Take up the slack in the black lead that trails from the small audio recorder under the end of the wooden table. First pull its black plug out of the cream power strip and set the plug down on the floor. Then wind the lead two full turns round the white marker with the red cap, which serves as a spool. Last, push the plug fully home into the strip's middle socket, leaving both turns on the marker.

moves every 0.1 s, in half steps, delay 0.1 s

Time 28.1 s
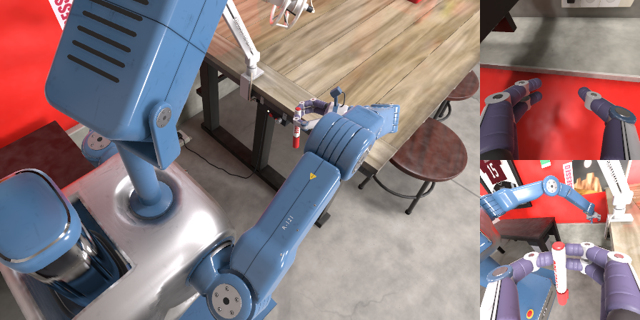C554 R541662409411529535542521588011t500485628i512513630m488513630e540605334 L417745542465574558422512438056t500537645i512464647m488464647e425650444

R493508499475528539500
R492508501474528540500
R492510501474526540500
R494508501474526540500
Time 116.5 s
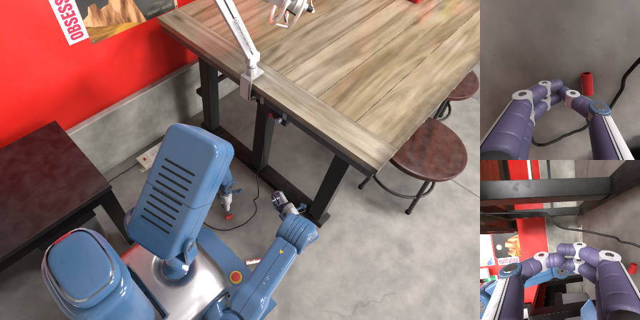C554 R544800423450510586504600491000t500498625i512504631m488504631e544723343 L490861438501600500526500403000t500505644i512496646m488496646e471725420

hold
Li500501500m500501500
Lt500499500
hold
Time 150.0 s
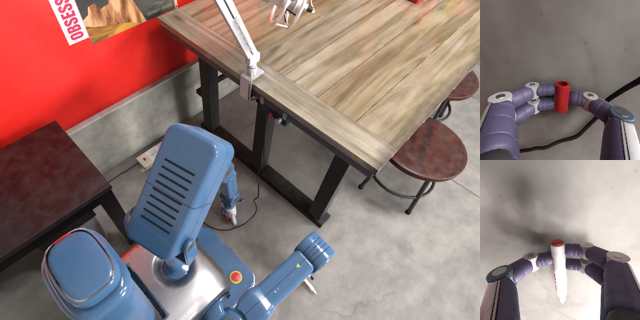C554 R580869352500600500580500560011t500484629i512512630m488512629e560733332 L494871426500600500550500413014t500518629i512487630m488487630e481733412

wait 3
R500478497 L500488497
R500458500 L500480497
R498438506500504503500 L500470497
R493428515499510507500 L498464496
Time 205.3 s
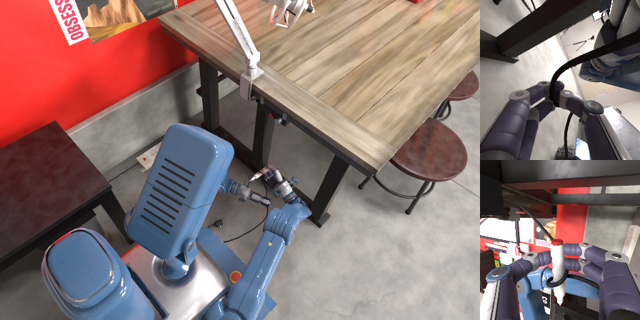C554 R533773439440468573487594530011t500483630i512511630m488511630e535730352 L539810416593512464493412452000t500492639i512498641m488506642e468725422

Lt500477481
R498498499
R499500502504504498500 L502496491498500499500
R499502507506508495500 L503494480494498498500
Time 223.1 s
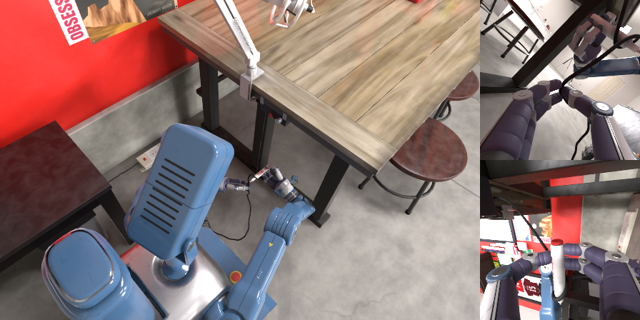C554 R532772437432476570484597517011t500483630i512511630m488511630e535726350 L516807435596489473474429435000t500511646i512495647m488497647e441733439

R492496494488490499500 L520480520487518523500
R492500494488490499500 L518484516490516520500
R492498494490492500500 L516486512492514517500
R495496494493494499500 L511490509494510511500
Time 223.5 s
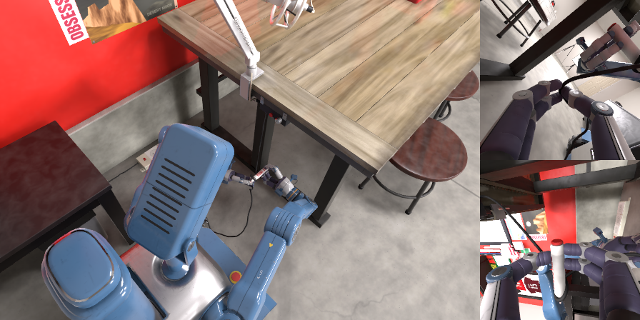C554 R530772437427484566484598507011t500483630i512511630m488511630e535725350 L520803439592501462478420445000t500510646i512495647m488498647e441728437

R496498495496496499500 L506492505494506508500
L503494502
hold
hold
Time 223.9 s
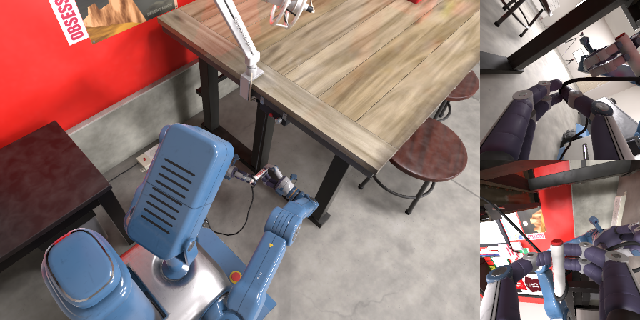C554 R530772436426486565484599504011t500483630i512511630m488511630e535724349 L521802440591504458480417448000t500510646i512495647m488498646e442727437

hold
R500494497498496499500 L494490508504504505500
R504490495497492498500 L489480517504508511500
R506488492498490496500 L486468525505510516500
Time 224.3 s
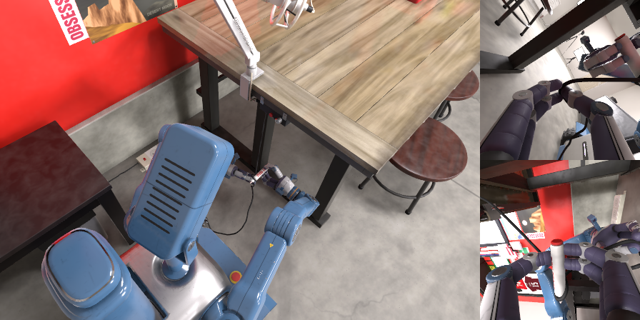C554 R530771436424487563485599502011t500483630i512511630m488511630e536724349 L520801442589508455481417448000t500510646i512495647m488498646e439725437

R508488493498490496500 L482460529506510522500
R509486495498490493500 L481452531506512525500m500530480
R512486497497490490500 L482450529505514526500
R514488495499490489500 L483450525502514530500
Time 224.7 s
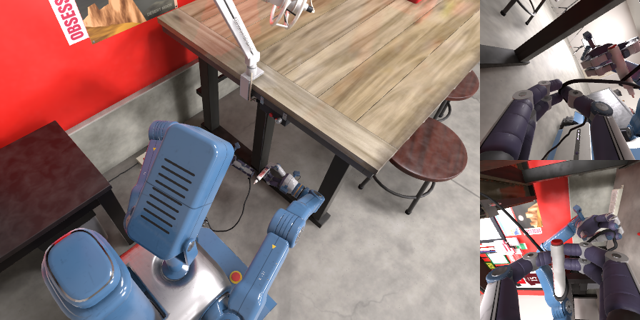C554 R532769435419491558489599500011t500483630i512511630m488511630e538725348 L517793447583523449490416446000t500510646i512495647m488498646e434719436

R512490497501492488500 L484448521502514530500
R512492497503494487500 L485448516501512528500
R514492498503496487500 L486450512498512529500t500461471
R514492501504498485500 L487448510495512529500
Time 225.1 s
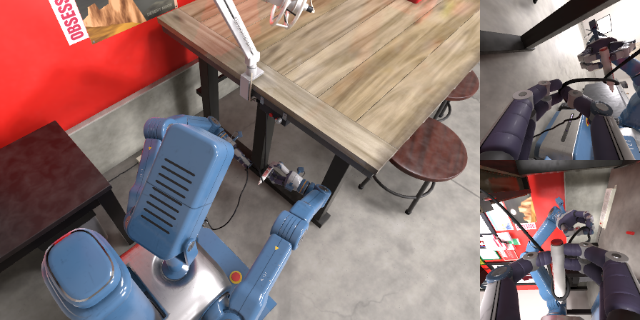C554 R535768435416498554498600500011t500483630i512511630m488511630e541726347 L514783451571540442503416445000t500509646i512495647m488498647e431712432

R514496501508498483500 L487448507495510529500
R513498503509500482500 L486444505494510528500
R514500508509502479500 L485440503491508528500
R513502513511504476500 L485436503488506526500
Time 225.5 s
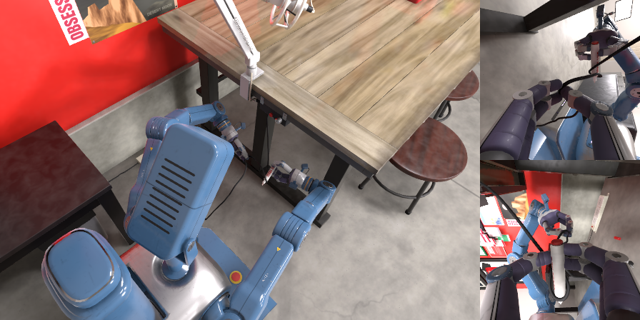C554 R539767436416506553511599505011t500483630i512511630m488511630e542727346 L511772453556551435517416448000t500510646i512495647m488497647e435708429

R512504517515506474500 L484432501484504523500
R509506517514508475500 L489442494484504518500
R508506516513508480500 L493450492485502513500
R506504512512508484500 L497462490487500510500
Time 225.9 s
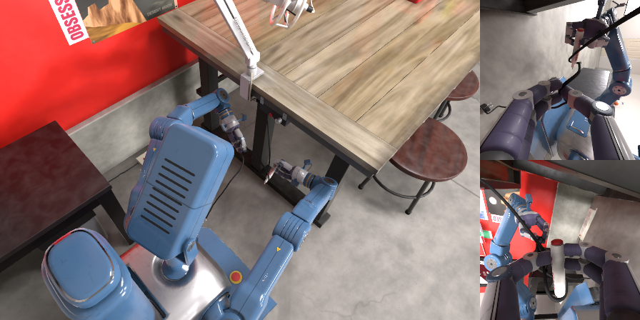C554 R542769440420516558529595514011t500483630i512511630m488511630e542727346 L508759453546553428529415456000t500510646i512495647m488497647e438707427

R503502510510506487500 L499472492491500508500
R500500503505504494500 L499484494
hold
L497498498497498498500
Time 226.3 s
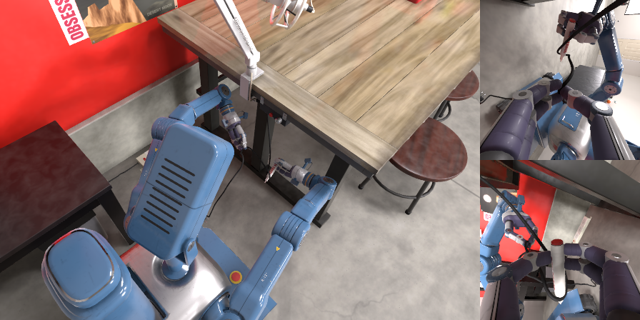C554 R543770443423518562536592518011t500483630i512511630m488511630e542726347 L508755452543551426533414460000t500509645i512495647m488498647e440707427

hold
hold
R494494498 L500498497500500500500
R491490498
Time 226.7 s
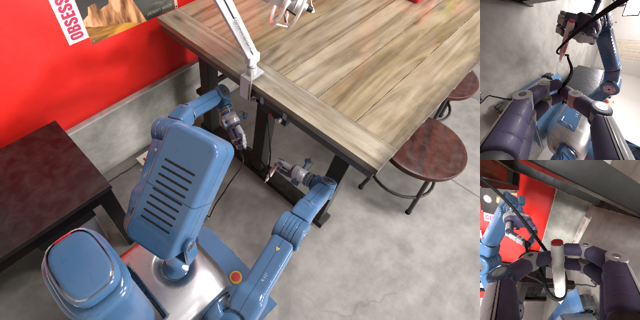C554 R543770443423518562536592518011t500483630i512511630m488511630e541726347 L508755452544550425533414461000t500509645i512495647m488498647e440707427

R488490496
R488494493
R486498489
R484500485
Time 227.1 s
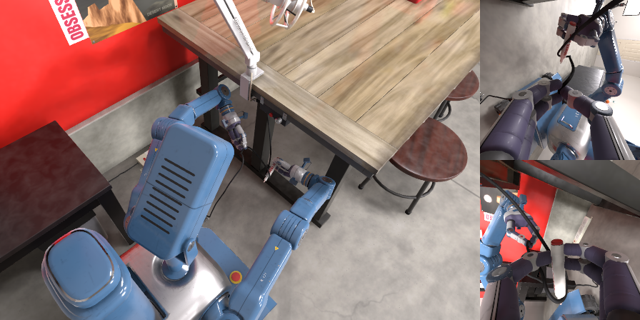C554 R541769442423518562536592518011t500483630i512511630m488511630e540724346 L508755452543550425533414461000t500509645i512495647m488498647e440707427

R485502483
R488506483
R489506481
R491506483
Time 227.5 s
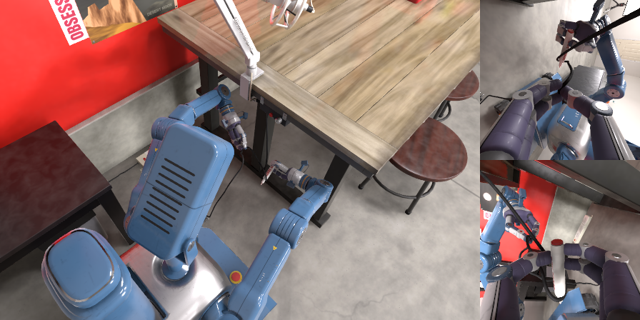C554 R539770439424517562536592518011t500483630i512511630m488511630e539720346 L508755452543550425533414461000t500509645i512495647m488498647e440707427

R494504488
R496502492
hold
hold
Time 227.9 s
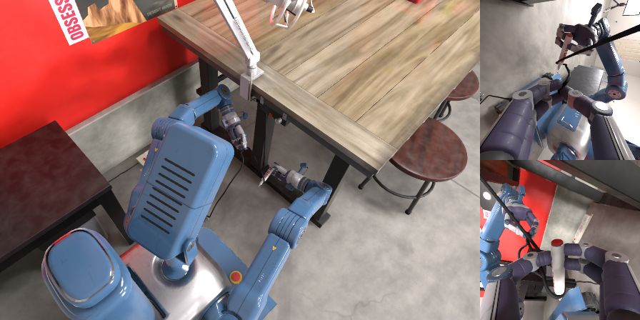C554 R538771438424517562535592518011t500483630i512511630m488511630e538719345 L508755452543550425533414461000t500509645i512495647m488498647e440707427

hold
R505502506504502495500 L498488493498498503500
R511504519510504490500 L499478489494498505500
R518504529515506487500 L502472481491496505500
R523506538518510483500t500524483i500482490 L504470475487494507500
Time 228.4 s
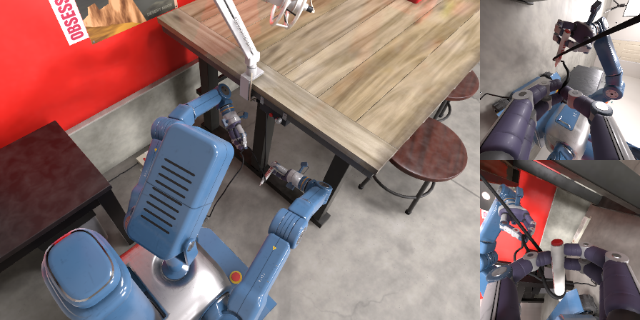C554 R540771441426518565540589521011t500483630i512511630m488511630e539721346 L508752451543549424536414464000t500509645i512495647m488498647e440705426

R524506547522514482500 L510468467485492506500
R520506549525514484500 L514474463485490503500
R514508544527516485500 L517482458484490501500
R506510538528516486500 L521490453485488496500
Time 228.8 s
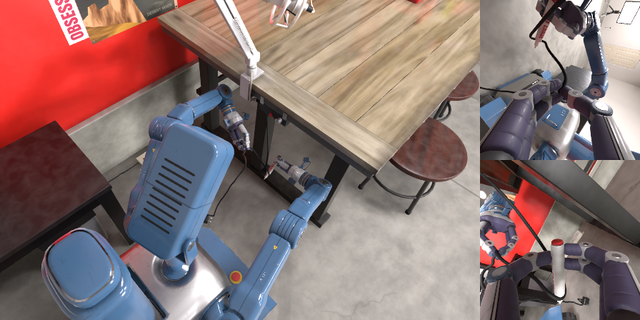C554 R545773450433516572550581529011t500483630i512511630m488511630e540727348 L511747445545544422541412474000t500509645i512495647m488498647e439702424

R499512534529516489500 L525500448488486493500
R497514533531518493500 L530510442489484491500
R494512531530518498500 L535526439490482487500
R491512528529514502500 L539538437493480482500
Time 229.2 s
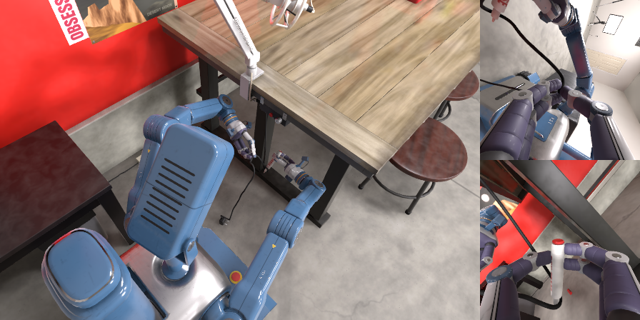C554 R546775458442504582559571538011t500483631i512512631m488510629e538732351 L517747434554535424539409486000t500509645i512494647m488497647e436696419

R487512523528512506500 L537552435496480479500
R485512516527510508500i500480488m500485492 L534564433499480479500
R485510509520508510500 L529572439502482478500
R486510502517506513500 L526578444504484478500
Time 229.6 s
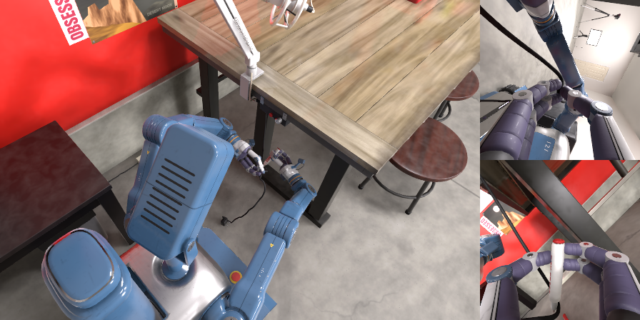C554 R544777464450487585560566545011t500482631i512512631m488509629e536741354 L526758421569524432528404494000t500509645i512495647m488497647e438693415

R485510496516504515500 L520584448506486479500
R485508493513502515500 L517588452508488481500
R484506488509498517500 L516592457509488479500
R485504483505496519500 L513592460512488479500
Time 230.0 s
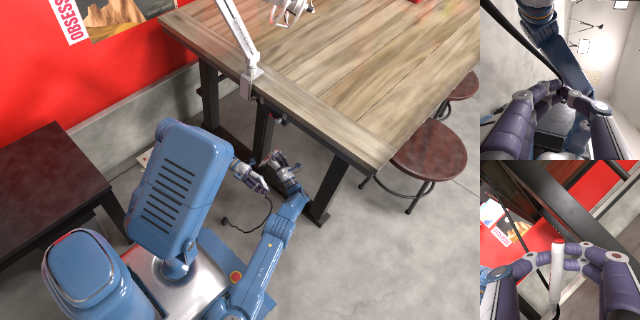C554 R542778464454473585553568550011t500482631i512512632m488509628e535747355 L531775411579516440515401493000t500509645i512495647m488497647e449698416

R484504478504496521500 L512594461514488478500
R482502474503494522500 L511596463516490479500
R484498468500490526500t500524482i500480486m500486493 L511596466519492479500
R485494463498486526500 L512590471519492479500
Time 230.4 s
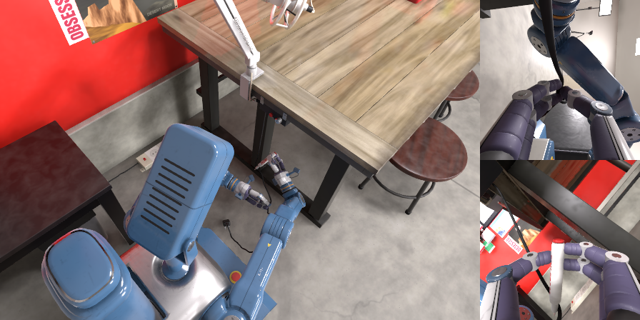C554 R539779459456464582538576553011t500482631i512512632m488509628e534746356 L535797403586508450499401483000t500508645i512495647m488498647e468716417

R490490454495484526500 L513584477520494480500
R494484449490482525500 L512576484521496486500
R498478443490480523500 L511568493521500489500
R500474442488478521500 L506560502520502490500
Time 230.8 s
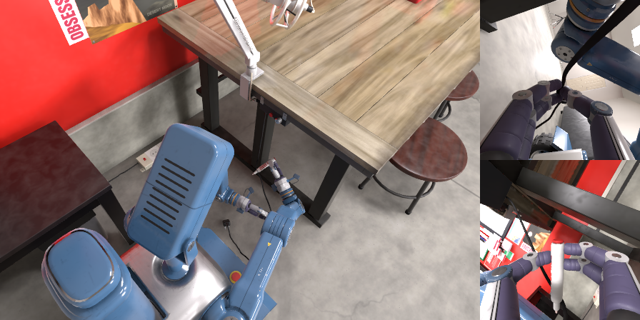C554 R538777450454461580519583552011t500482631i512511631m488510629e534741355 L537812400589504454489405470000t500508645i512495647m488498647e475729417

R502476446488480519500 L495552509519502495500
R502474451488480516500 L485546513518502496500
R502480461490482510500 L477536513514504498500
R502484471492488507500i500482489m500483490 L475524509510504500500
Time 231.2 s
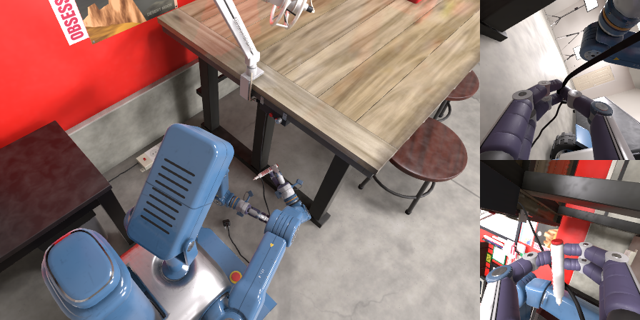C554 R539772439448461576500589545011t500483631i512511630m488510630e537732352 L536823402589506454484411457000t500508645i512495646m488498647e475739420

R502488481495492504500 L482512504
L491506498503502502500
hold
hold
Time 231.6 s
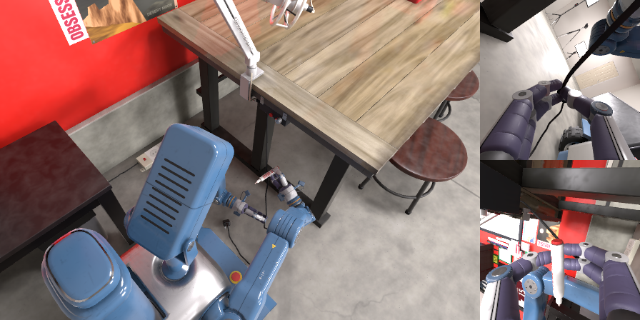C554 R539771435445463575494591541011t500483631i512511630m488510630e538729350 L533826404588508454483413454000t500508645i512495646m488498646e473740423

hold
hold
L498500506
L497498518502502501500
L494504531506502502500
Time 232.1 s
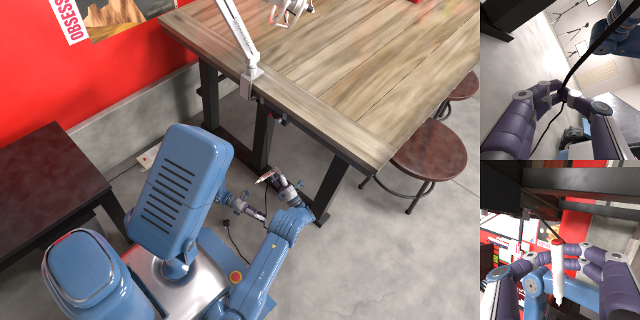C554 R540771435445463575494591541011t500483631i512511630m488510630e538729350 L533826405588508453484413453000t500508645i512495646m488498646e472740423

L491512544509502502500
L491522561512502504500
L489530573514502505500
L488532577514502505500
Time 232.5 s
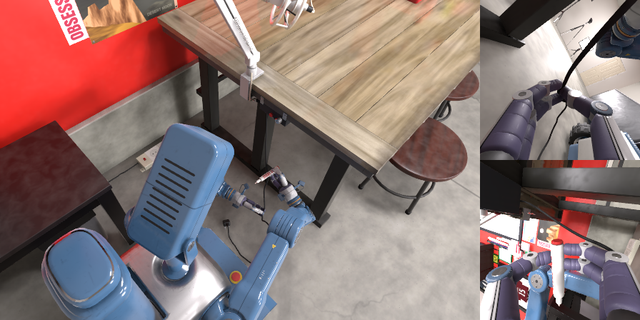C554 R540770435445463575494591541011t500483631i512511630m488510630e538729350 L531830418587515453485417447000t500508645i512495646m488498646e465743430

L488534581515502507500
L488528581515502507500
L488522584515502507500
L488518581514500505500
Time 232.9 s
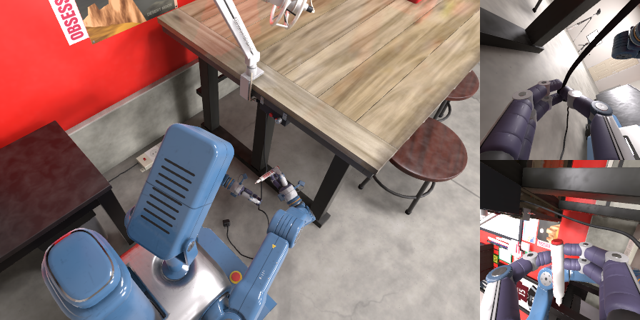C554 R540771435445463575494591541011t500483631i512511630m488510630e538729350 L528836434585522453487421440000t500508645i512495647m488498646e460747433

L488516577514500505500
L490514565512500504500
L491510554510502503500
L494506541508500503500
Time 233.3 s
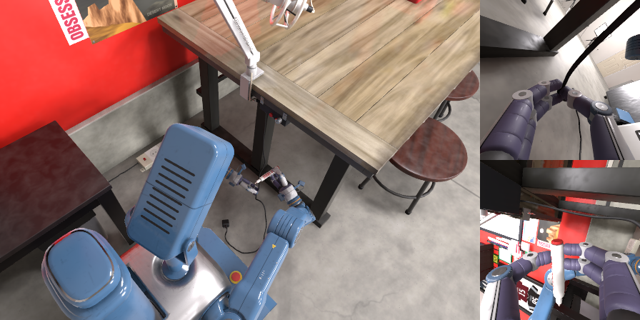C554 R540771435445463575494591541011t500483631i512511630m488510630e538729350 L526840449584529454489427433000t500508645i512495647m488498646e455754436

L494504528505500504500
L497502513503500502500
L498500503
hold
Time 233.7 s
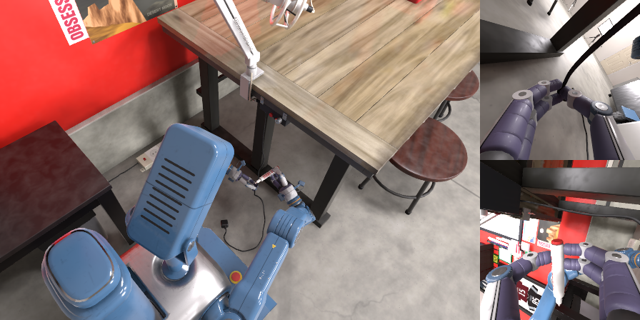C554 R540771435445463575494591541011t500483631i512511630m488510630e538729350 L525842455583532455490429431000t500508645i512495647m488498646e454757436

hold
hold
hold
Lt500466476i500527483m500526483
